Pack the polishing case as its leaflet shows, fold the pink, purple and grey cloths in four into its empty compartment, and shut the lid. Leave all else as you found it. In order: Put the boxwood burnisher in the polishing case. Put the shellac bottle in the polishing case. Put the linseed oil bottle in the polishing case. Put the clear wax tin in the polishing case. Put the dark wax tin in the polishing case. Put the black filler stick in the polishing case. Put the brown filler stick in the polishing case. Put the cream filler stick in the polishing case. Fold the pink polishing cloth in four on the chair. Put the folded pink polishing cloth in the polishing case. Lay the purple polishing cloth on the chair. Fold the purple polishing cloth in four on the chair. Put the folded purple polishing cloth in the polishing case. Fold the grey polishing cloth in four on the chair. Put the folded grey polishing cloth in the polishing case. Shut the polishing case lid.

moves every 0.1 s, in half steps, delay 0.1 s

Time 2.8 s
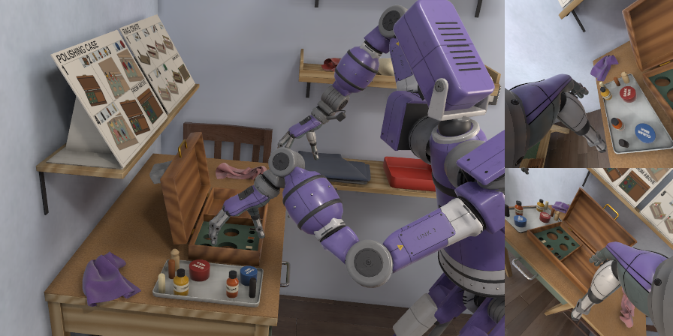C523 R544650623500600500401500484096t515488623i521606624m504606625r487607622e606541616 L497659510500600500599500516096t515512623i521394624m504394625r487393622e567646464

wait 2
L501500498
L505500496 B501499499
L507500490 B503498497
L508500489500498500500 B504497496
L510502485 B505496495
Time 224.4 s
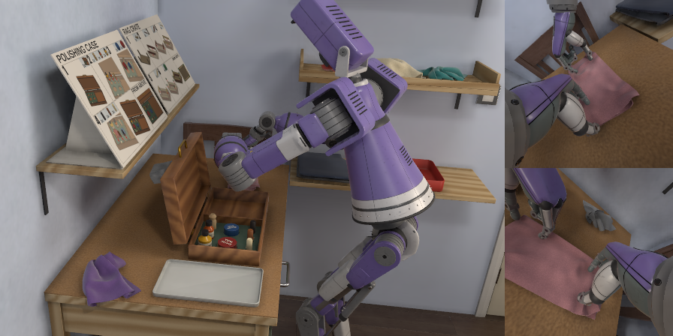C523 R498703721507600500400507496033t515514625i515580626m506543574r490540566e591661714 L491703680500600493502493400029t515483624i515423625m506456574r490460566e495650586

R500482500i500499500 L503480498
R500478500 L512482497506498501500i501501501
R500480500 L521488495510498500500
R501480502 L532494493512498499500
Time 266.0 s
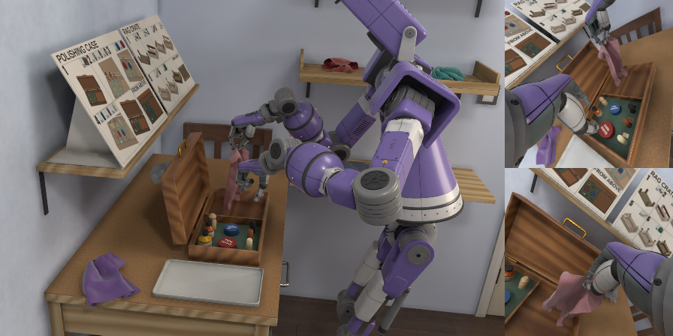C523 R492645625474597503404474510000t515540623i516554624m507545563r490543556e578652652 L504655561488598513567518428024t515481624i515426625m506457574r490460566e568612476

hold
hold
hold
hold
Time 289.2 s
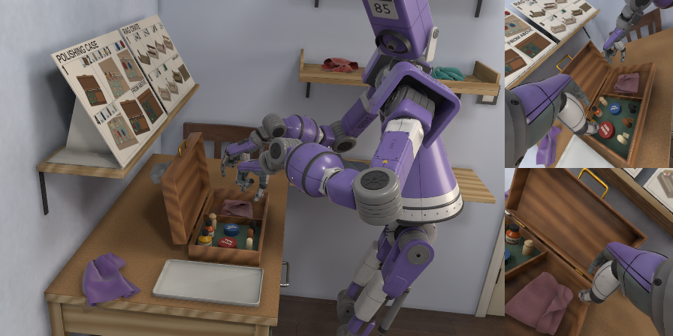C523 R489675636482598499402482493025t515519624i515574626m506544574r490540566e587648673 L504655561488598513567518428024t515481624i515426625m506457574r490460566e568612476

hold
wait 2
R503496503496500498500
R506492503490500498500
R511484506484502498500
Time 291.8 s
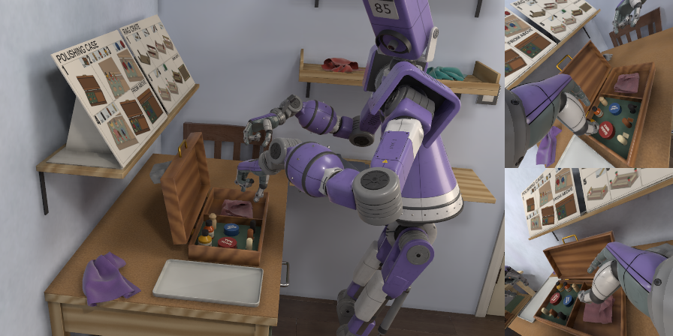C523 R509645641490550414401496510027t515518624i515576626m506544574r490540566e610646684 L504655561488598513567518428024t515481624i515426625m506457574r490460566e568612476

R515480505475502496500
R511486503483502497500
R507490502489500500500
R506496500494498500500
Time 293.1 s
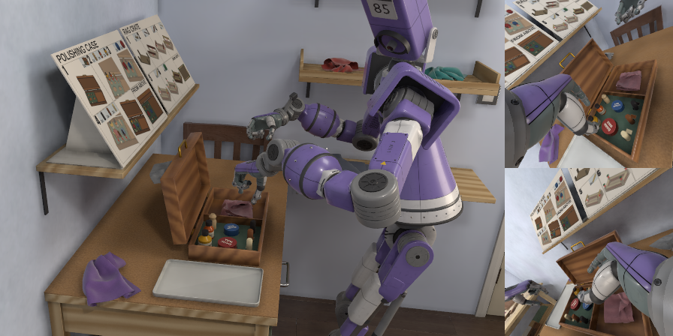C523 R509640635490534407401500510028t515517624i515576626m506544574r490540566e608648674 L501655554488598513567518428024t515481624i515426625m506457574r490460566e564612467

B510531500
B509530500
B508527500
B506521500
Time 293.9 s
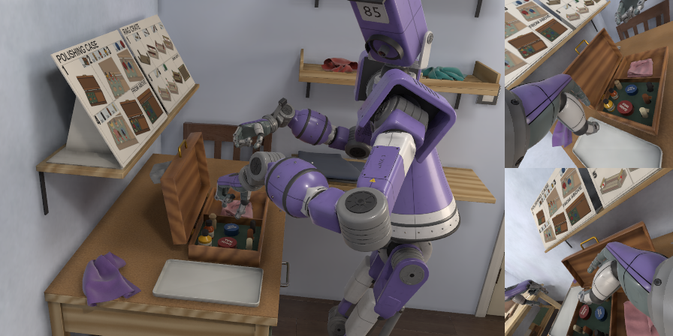C523 R500640617490534407401500510028t515517624i515576626m506544574r490540566e600648658 L492655536488598513567518428024t515481624i515426625m506457574r490460566e556612451

hold
hold
hold
hold
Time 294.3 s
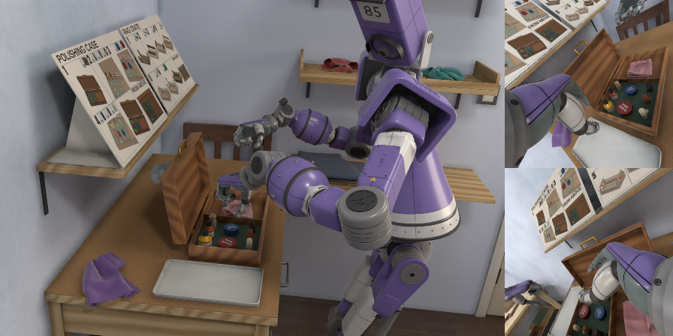C523 R500640618490534407401500510028t515517624i515576626m506544574r490540566e601648659 L492655537488598513567518428024t515481624i515426625m506457574r490460566e557612451

hold
R500506500 L500506500
R500524500500500497500e503510509 L501524499500500497500e497520500
R501544499499500496500e505524517 L503544500499500496500e496540498
R501554499e505536517 L503554500e494552497
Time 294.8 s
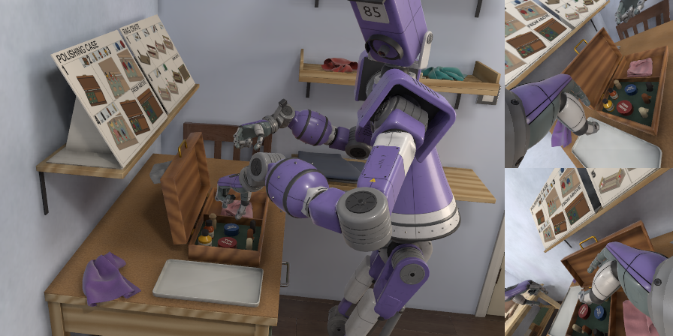C523 R500645617491534407401502510028t515517624i515576626m506544574r490540566e601650660 L493659537490599512568516428024t515481624i515426625m506457574r490460566e556617452

R500546500e502536514 L500546500e496548496
R500542500e502536514 L500542500e496544496
R499534501e500536514 L499534501501500501500e496542496
R499526501500500503500e498532516 L497528500e496538496
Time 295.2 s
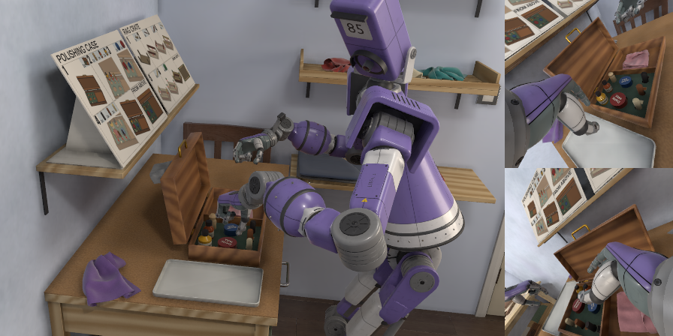C523 R501655617491534406401502510028t515517624i515576626m506544574r490540566e602658663 L493670537490599512568516428024t515481624i515426625m506457574r490460566e555626451

R499518501500500503500e497528520 L497518500500500503500e495534494
R500502500500500503500e497514517 L497502500e496520496
R500494500 L499496501500500503500
hold
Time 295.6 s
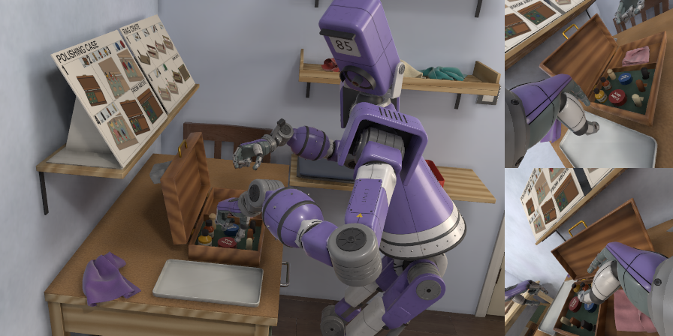C523 R500657618490534407401500510028t515517624i515576626m506544574r490540566e601662666 L492672537488598512567517428024t515481624i515426625m506457574r490460566e554631450

hold
hold
E497500
E480499
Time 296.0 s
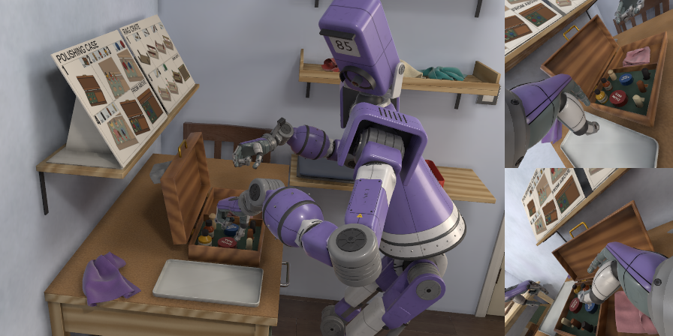C523 R500657618490534406401500510028t515517624i515576626m506544574r490540566e601662666 L492672537487598512567518428024t515481624i515426625m506457574r490460566e554631450

E449497
L500500500 E415495
E388493
E376492
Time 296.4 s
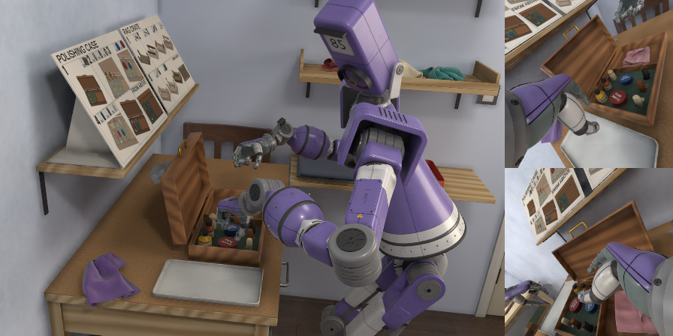C523 R500657618490534406401500510028t515517624i515576626m506544574r490540566e601662666 L492672537487598512567518428024t515481624i515426625m506457574r490460566e554631450

E381492
E401494
E436496
hold
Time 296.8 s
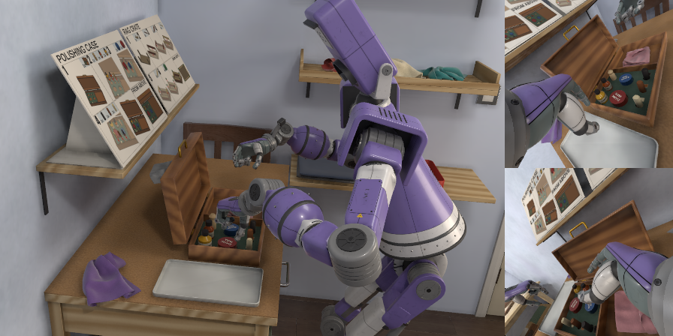C523 R500657618490534406401500510028t515517624i515576626m506544574r490540566e601662666 L492672537487598512567518428024t515481624i515426625m506457574r490460566e554631450

hold
hold
hold
hold
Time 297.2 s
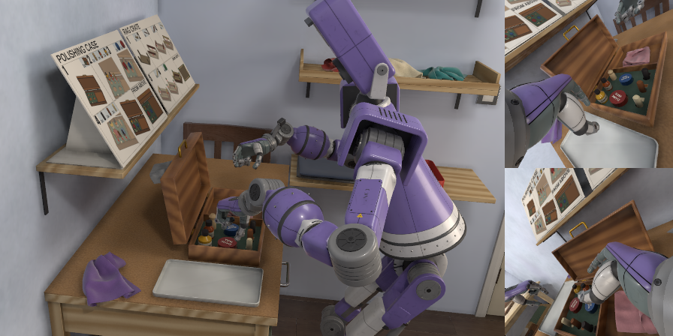C523 R500657618490534406401500510028t515517624i515576626m506544574r490540566e601662666 L492672537487598512567518428024t515481624i515426625m506457574r490460566e554631450

hold
L490502494500502500500
L476506488500504498500t500499500i500501500
L456510481500506498500t501495500i501504500
L440514473500510498500t500498500i500501500
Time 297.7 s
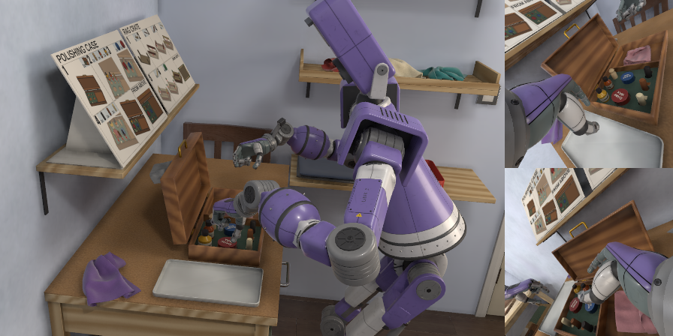C523 R500657618490534406401500510028t515517624i515576626m506544574r490540566e601662666 L487674535489599513565517426022t515479624i515427625m506457574r490460566e553631451

L432516469498510498500t500497500i500503500
L428516467498510500500t501491499i501508499m500500498r500500498
L429518465498512500500t500499500i500501500m500500501r499500500
L427518465498512498500t500494499i500505499m500500499r500500499
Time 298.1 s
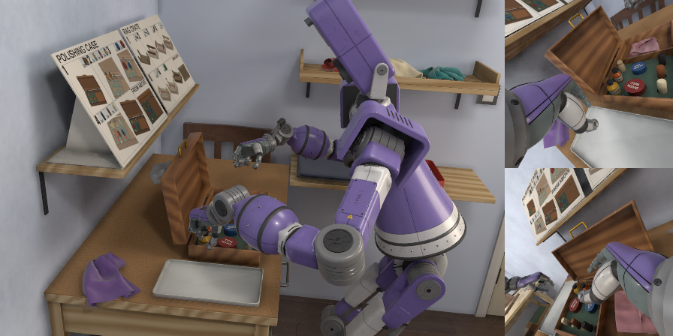C523 R500658618490534407401500510028t515517624i515576626m506544574r490540566e601662666 L472677528491599513559516421013t516473624i516433625m506457573r490460565e546635455

L426518467498510498500t499503501i499498501m500500501r500500501
L428520471498510500500
L436524477496504498500
L442526481494498498500
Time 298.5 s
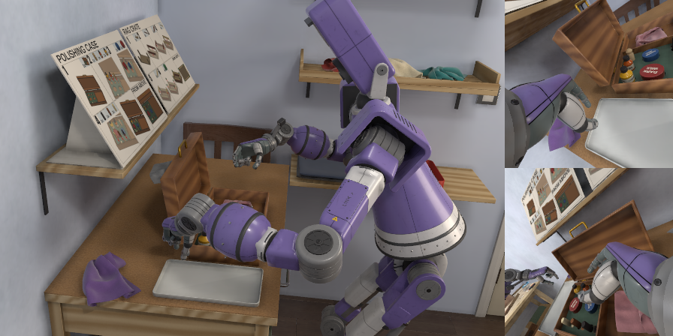C523 R500658618490534407401500510028t515517624i515576626m506544574r490540566e601662666 L457682522494599512554513417016t515475625i515430626m506457574r490460566e537640463

L446528485494494498500
L448532489494492498500
L450534491494492496500
L452534491494492496500
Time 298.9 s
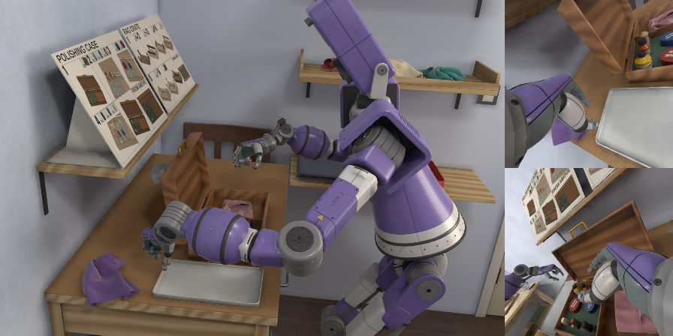C523 R500658618490534407401500510028t515517624i515576626m506544574r490540566e601662666 L445689519496600508558509419017t515475625i515430626m506457574r490460566e529642472

L450532491494492498500
L454530491494492498500
L466522494494494498500
L480514496496496500500
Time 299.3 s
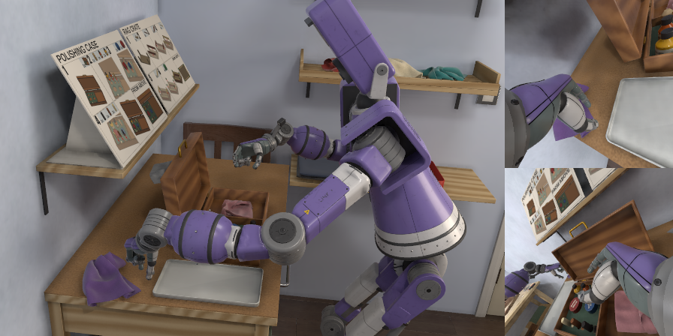C523 R500658618490534407401500510028t515517624i515576626m506544574r490540566e601662666 L436695518499600504562504422017t515475625i515430626m506457574r490460566e521642481

L490506498
hold
hold
hold
L498504500498496500500
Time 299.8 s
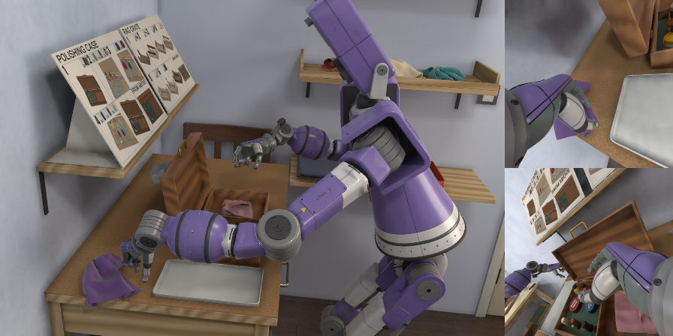C523 R500658618490534406401500510028t515517624i515576626m506544574r490540566e601662666 L435696517498600503563504422017t515475625i515430626m506457574r490460566e520642482

L494510502498494498500
L488516508498490496500
L484522510496486496500
L486524508496486498500
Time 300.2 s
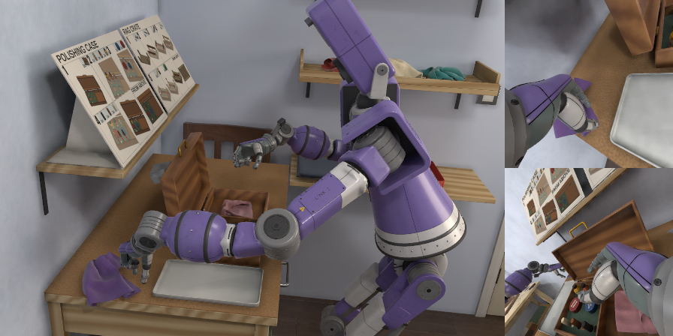C523 R500658618490534406401500510028t515517624i515576626m506544574r490540566e601662666 L433698518500600502567501426017t515475625i515430626m506457574r490460566e519642486

L488522506496490498500
L490518500
L492514494500498500500
L490510490
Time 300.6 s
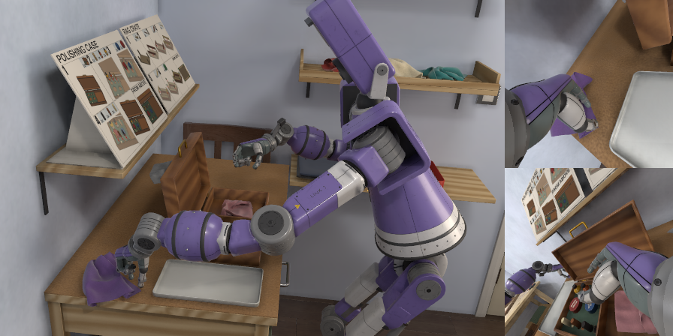C523 R500658618490534406401500510028t515517624i515576626m506544574r490540566e601662666 L430703519502600499572499430017t515475625i515430626m506457574r490460566e517642490

L488506488
L488502488
L492500488
L498498488
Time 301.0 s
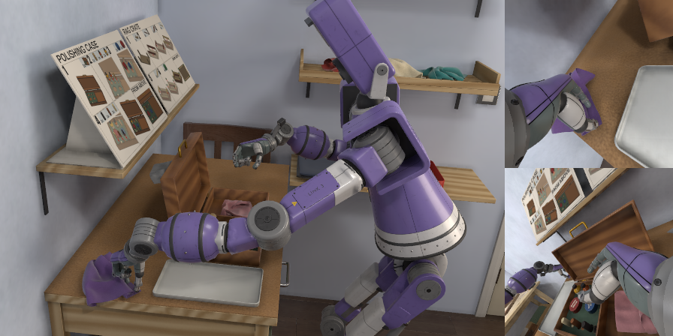C523 R500658618490534406401500510028t515517624i515576626m506544574r490540566e601662666 L428704516501600500572499431017t515475625i515430626m506457574r490460566e514641492

L504500490
L512500494
L516500498
L514500500
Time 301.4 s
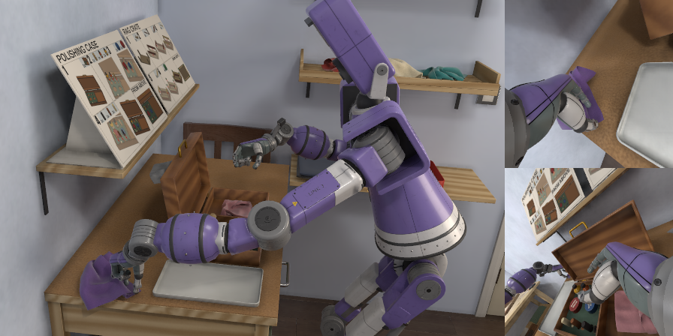C523 R500658618490534406401500510028t515517624i515576626m506544574r490540566e601662666 L430704514501600500572499431017t515475625i515430626m506457574r490460566e517642489

L510500500
L504500500
L502500500
hold
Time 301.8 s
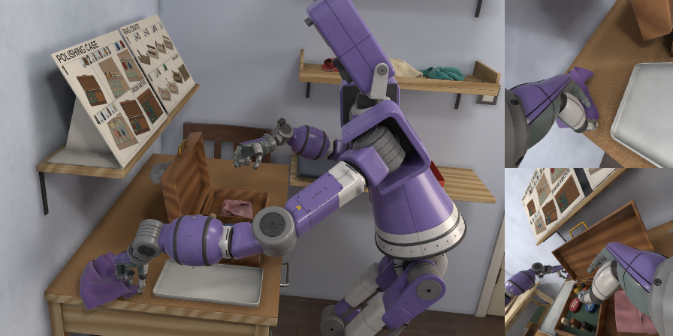C523 R500658618490534406401500510028t515517624i515576626m506544574r490540566e601662666 L431703514501600500572499431017t515475625i515430626m506457574r490460566e518643487

hold
L500508500502500502500
L500514498
L502510500502500502500
L502508500t500497500i500501500
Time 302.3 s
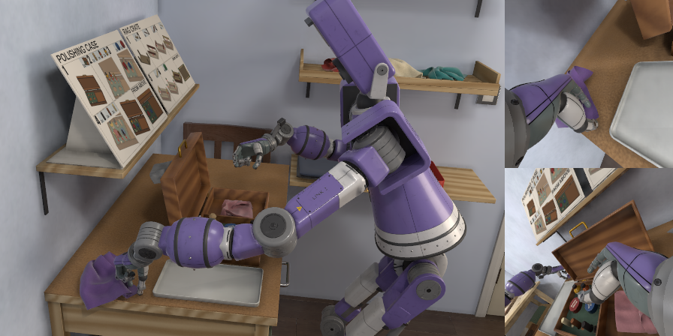C523 R500657618490534406401500510028t515517624i515576626m506544574r490540566e601662666 L431704514500600501572501431017t515475625i515431626m506457574r490460566e519643487

Lt501498500i500503500
Lt501497500i500504500
Lt501494499i501505499
Lt501488497i501510497m500500498r500500498
Lt502482495i502515495m500500497r500500497
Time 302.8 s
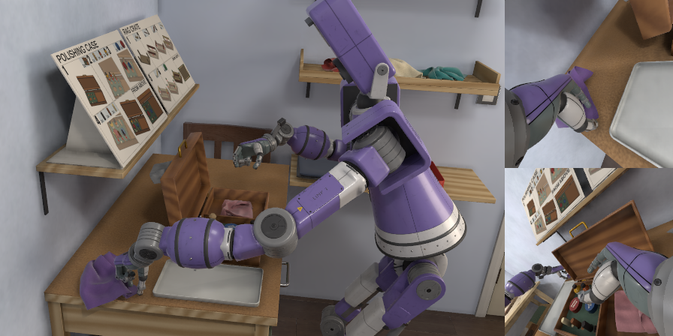C523 R501658618490534406401500510028t515517624i515576626m506544574r490540566e601662666 L431704514500600501572501431014t515475625i516433625m506457574r490460566e519643487

Lt502482496m500500497r500500497
Lt502483495i502511497m500500497r500500497
L500502502502500502500m500500497r500500497
L500502500t501490497i501508498m500500497r500500497
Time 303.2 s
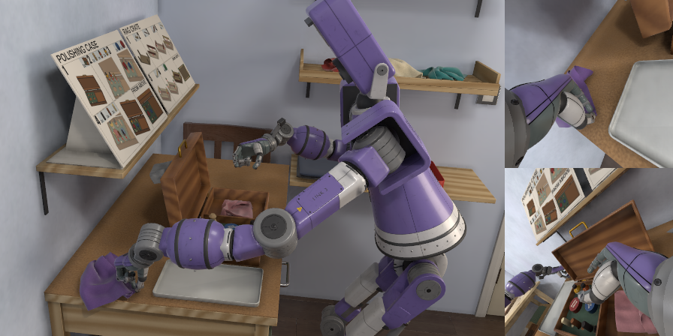C523 R500658618490534406401500510028t515517624i515576626m506544574r490540566e601662666 L431705514500600501572501431000t516460622i517446622m506457570r490460562e519644487

Lt501489496i501509497m500500497r500499497
Lt501488496i501510497m500500497r500499497
Lm500500497
Lt501487495i501511496r500499498
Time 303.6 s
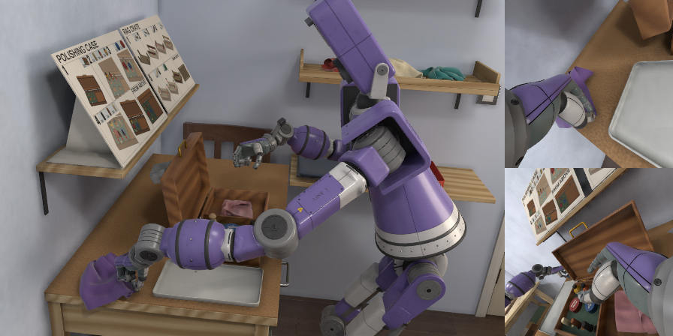C523 R500658618490534406401500510028t515517624i515576626m506544574r490540566e601662666 L431705515499600502572502431000t516460622i517446623m506457566r490459558e519644487

Lt501486495m500499498
Li502512495r500499499
Lm500499499r500499499
Lm500499499
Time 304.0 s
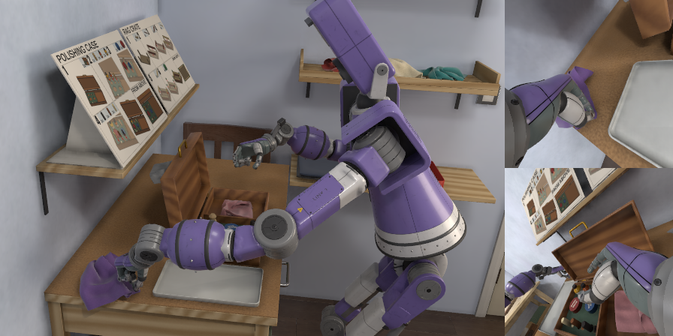C523 R500658618490534406401500510028t515517624i515576626m506544574r490540566e601662666 L431705515499600502572502431000t515457622i517448623m507455563r490457556e519644487

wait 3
L502498498
L502492498
L504488500502500502500t502488495
L504486500
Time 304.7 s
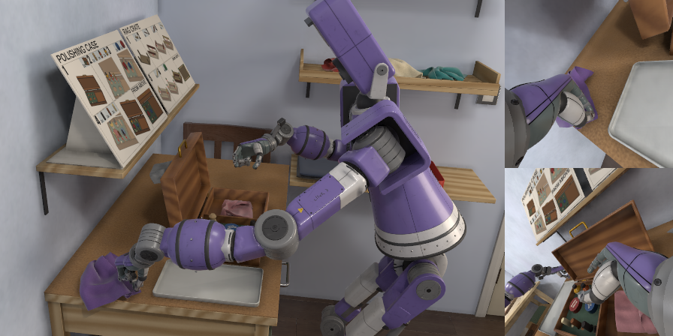C523 R500658618490534406401500510028t515517624i515576626m506544574r490540566e601662666 L432704514499600502572502431000t515457622i517448623m507455563r490457556e520644486

L506486500
L508480500502500502500t499502503i499497503m500501512r500503510
L514476500504500504500
L516476500504500504500t500500502i500500502e520496468
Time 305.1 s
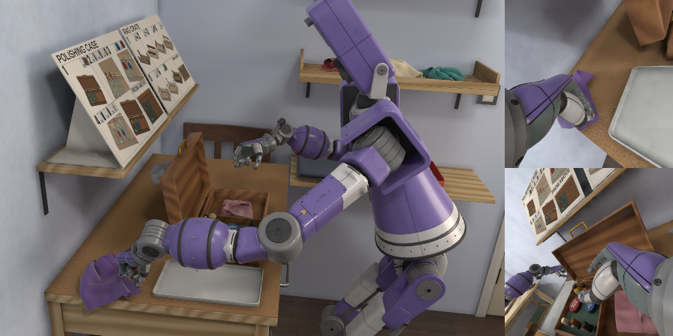C523 R500658618490534406401500510028t515517624i515576626m506544574r490540566e601662666 L433700514497600503572505431000t515458624i516445625m507457569r490460561e523644481

L514482500504500504500i501505500
L508490502t501491497i501510497m500500499r500499500
Lt502483494i503517493m500500497r500500497
Lt502482493i503516493r500500497
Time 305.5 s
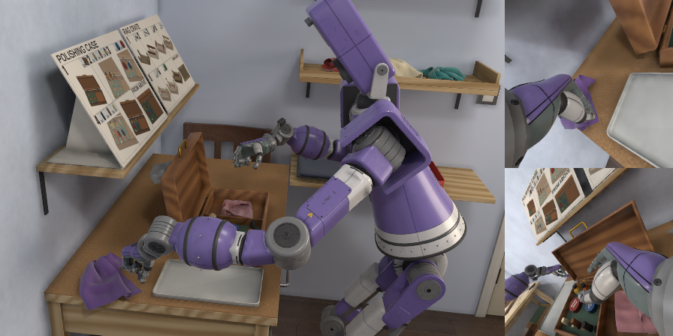C523 R500658618490534406401500510028t515517624i515576626m506544574r490540566e601662666 L436697515495600506572508431000t515458625i516448626m507456574r490460565e525644478

Lt501492497i501507497m500500497r500500497
Lt501496499i500503499m500500497r500500497
Lt501497499m500500497
L498502502t501498498i501503499
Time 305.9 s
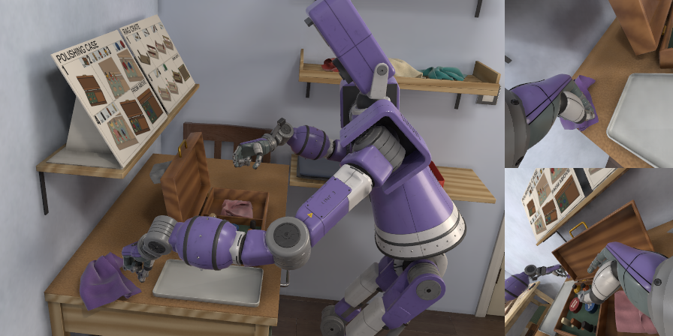C523 R500658618490534406401500510028t515517624i515576626m506544574r490540566e601662666 L436697515495600506572508431000t514457624i516446626m507456569r490460561e525644478

L496502502498502500500t500502499i500499499m500500502r500500502
L496504502498504498500t500506500i499495500m500501505r500500505
L496504502t500510500i499491500m500500505r500500505
L494504502498502498500t500508500i499494500m500500502
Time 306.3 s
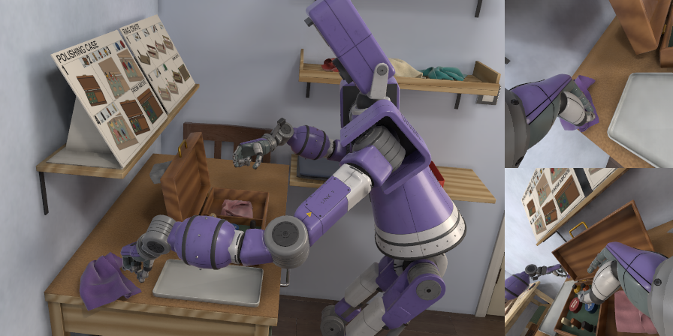C523 R500658618490534406401500510028t515517624i515576626m506544574r490540566e601662666 L435697515496600505571506430000t514462624i516444625m507457572r490460564e524643479

L494502502t500508500i499493500m500500501
L494502502498502500500
L496504502498502498500t501506500i500493500
L496504502498502498500t501505500i500494500
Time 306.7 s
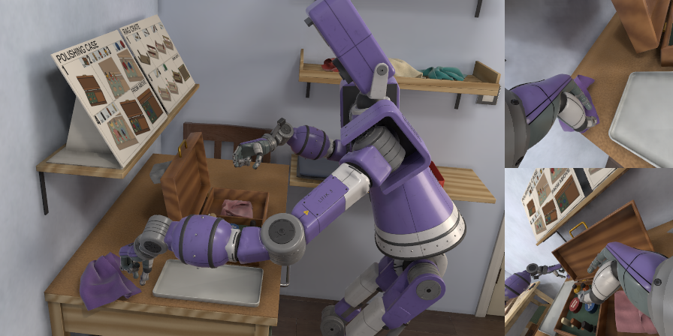C523 R500658618490534406401500510028t515517624i515576626m506544574r490540566e601662666 L434698515496600504570505429009t514471624i515436625m507457574r490460566e522643481

L496504502498504500500t501506500i500494500
L496504502i499495500
L496504502498502498500t500505500i500495500
L496504502498502498500t500505500i500495500
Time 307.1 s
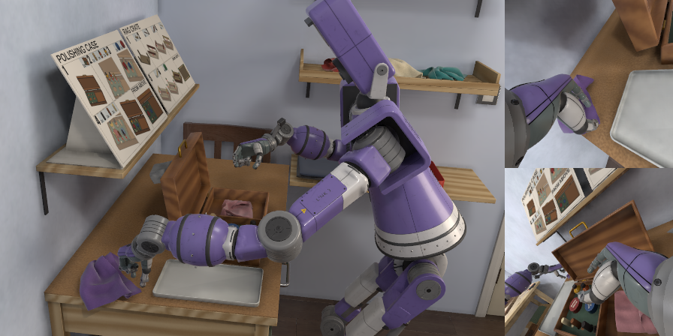C523 R500658618490534406401500510028t515517624i515576626m506544574r490540566e601662666 L433699516497600503568504427019t515477624i515428625m507457574r490460566e520642483

L496504500498502498500t500505500i500496500
L494504500t500505500i500496500
L494506500
L494512500500502500500i500499500
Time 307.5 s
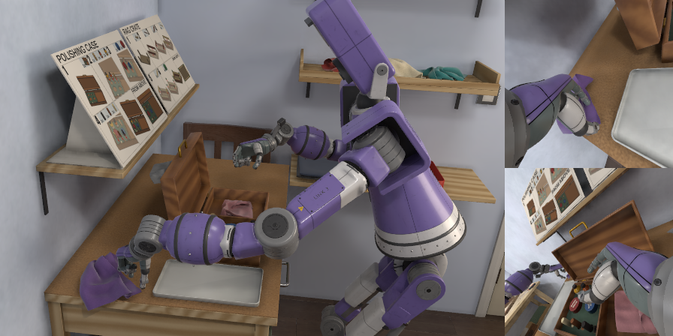C523 R500658618490534406401500510028t515517624i515576626m506544574r490540566e601662666 L432700516499600502567502426028t515483624i515423625m507457574r490460566e519642486

L494514498
L496512498
L498508498
L498504498
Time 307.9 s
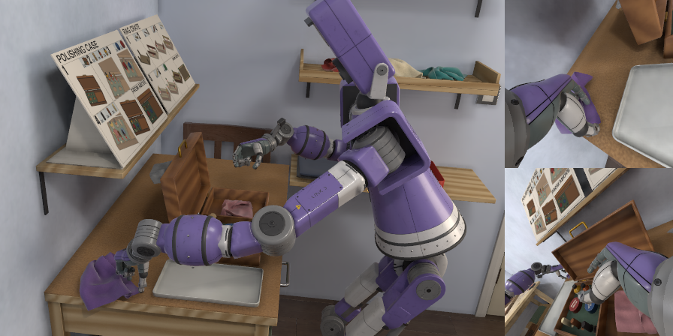C523 R500658618490534406401500510028t515517624i515576626m506544574r490540566e601662666 L431702516499600502567502426029t515484624i515422625m507457574r490460566e517642488

hold
hold
hold
L500510500
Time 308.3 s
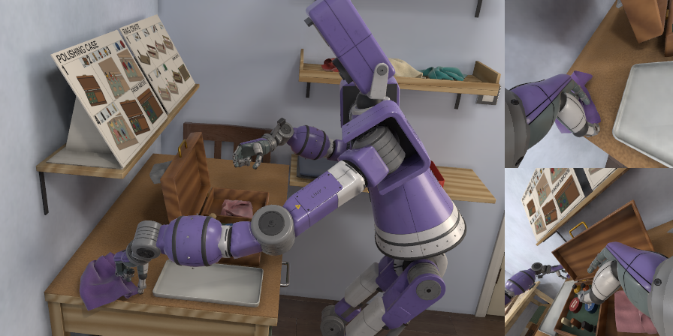C523 R500658618490534406401500510028t515517624i515576626m506544574r490540566e601662666 L431703515499600502567502426029t515484624i515422625m507457574r490460566e517642488

L500518500
L500514502
Lt500497501i500502500
Lt500495500i500505499
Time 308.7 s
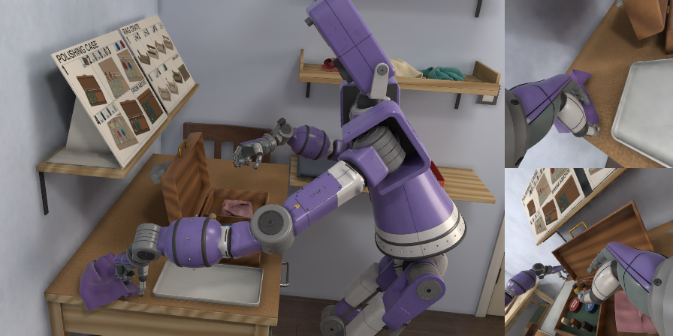C523 R500657618490534406401500510028t515517624i515576626m506544574r490540566e601662666 L431704516499600502567502426030t515485624i515423625m507457574r490460566e517642489

Lt501488499i501511499m500500497r500500497
Lt501482497i502516497
Lt501482497m500500497r500500497
Lt501480496i501514496m500500497r500500497
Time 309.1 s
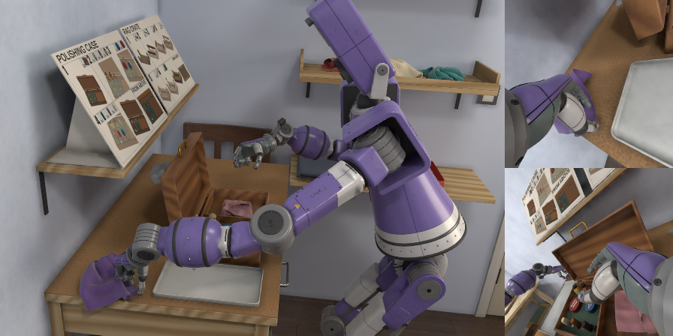C523 R500658618490534406401500510028t515517624i515576626m506544574r490540566e602662666 L431705515499600501567502426009t516471622i517439623m507457571r490460563e517642489

Lm500500497
Li500506499m500500497r500500497
Lt500499501i500500502m500500497r500499497
Lt499502501i499498502m500500497
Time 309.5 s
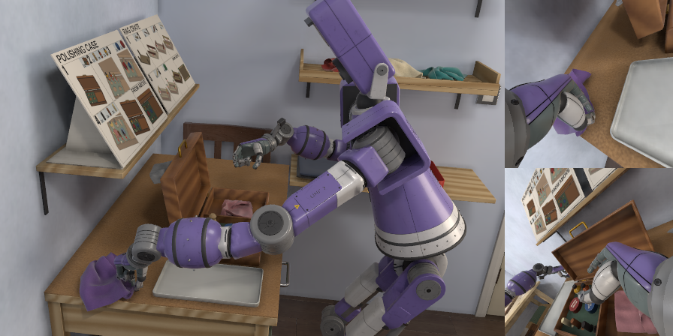C523 R500658618490534406401500510028t515517624i515576626m506544574r490540566e601662666 L431705516499600502567502426000t516461621i517446622m507457567r490460559e517643490

Lt499503502i499497502r500500498
Lt499504502i499495502m500500501r500500501
Lt499506502i499493502m500500502r500501505
L500502498502500502500t499508502i498492502m499500507r500502506
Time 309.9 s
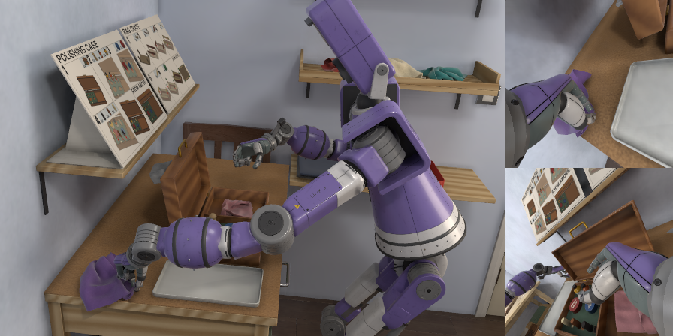C523 R500658618490534406401500510028t515517624i515576626m506544574r490540566e601662666 L431705516499600502567502426000t516463623i516443624m507457566r490460560e517643489

Lt499504502i499495502m499500508r500500507
hold
Lt500495499i501505499m500500501r500499501
L502506498t501487496i502513496m500500497r500500497
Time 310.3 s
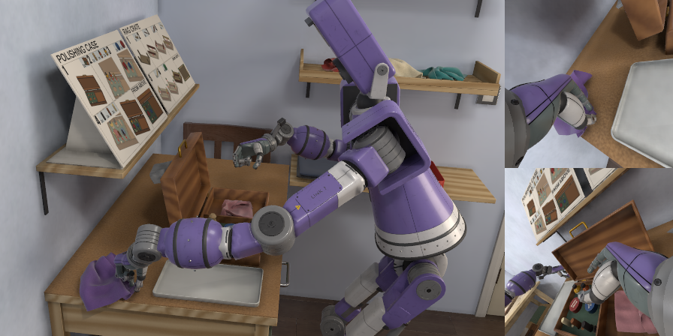C523 R500658618490534406401500510028t515517624i515576626m506544574r490540566e601662666 L431704516497600503567504426002t515465624i516439625m506457574r490460566e517643489

Lt502482493i503518493
L500504500502500502500m500500497r500500497
Lm500500497r500500497
Lm500500497
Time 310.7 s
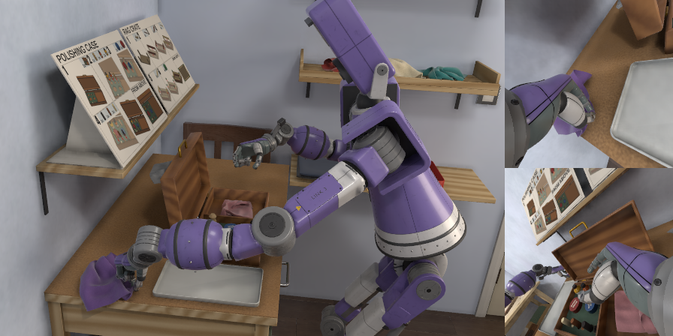C523 R500658618490534406401500510028t515517624i515576626m506544574r490540566e601662666 L431705515497600503567505426000t516460622i517446623m506457570r490460562e518643489

Lt501486495m500500497r500500497
Lm500500497r500499497
Li502513495m500500497
Lm500500497r500499498
